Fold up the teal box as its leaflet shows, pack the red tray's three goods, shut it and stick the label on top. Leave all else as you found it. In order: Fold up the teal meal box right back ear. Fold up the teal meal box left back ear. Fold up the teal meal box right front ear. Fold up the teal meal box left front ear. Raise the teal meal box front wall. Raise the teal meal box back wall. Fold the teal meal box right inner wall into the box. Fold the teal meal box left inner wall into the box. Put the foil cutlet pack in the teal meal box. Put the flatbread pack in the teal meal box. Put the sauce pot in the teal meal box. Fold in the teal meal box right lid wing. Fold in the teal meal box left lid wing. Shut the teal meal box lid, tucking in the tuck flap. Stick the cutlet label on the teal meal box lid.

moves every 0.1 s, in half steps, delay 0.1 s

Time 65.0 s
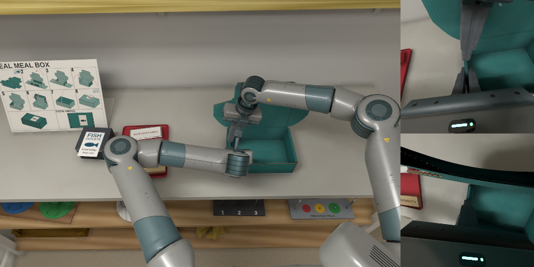C552 R528717412479598500598521500000e616638371 L527726406501574568600500499009e443669363

R502540499 L500522500498500501506
R502544499 L500524500
R502546499 L500524500
R502550499 L500524500
L500520500497500500507
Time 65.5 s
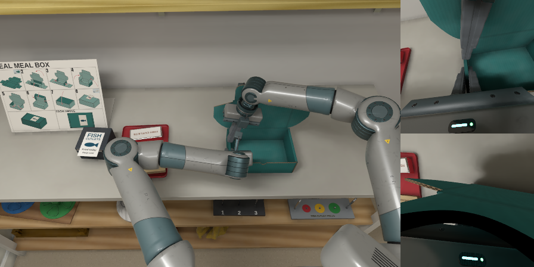C552 R528717412478597500597522499000e616640372 L527728406501574568600500499010e443670363

L500516503498500501506
hold
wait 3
R502524499e490500500
R503498498e492486496
R518466494e507468489
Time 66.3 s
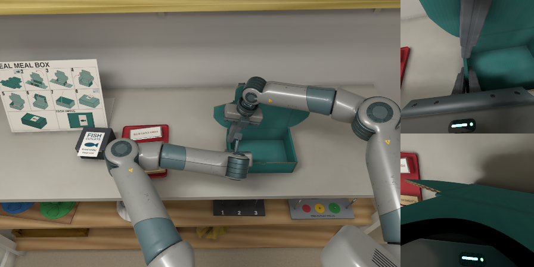C552 R528717412477597500597523499000e616640372 L527729406501574568600500499010e443671363

R540436487 L500508503498500501520
R576428474
R606442464 L501498494
R627466458 L503470488500500500500
R633476460e624478470 L503442478
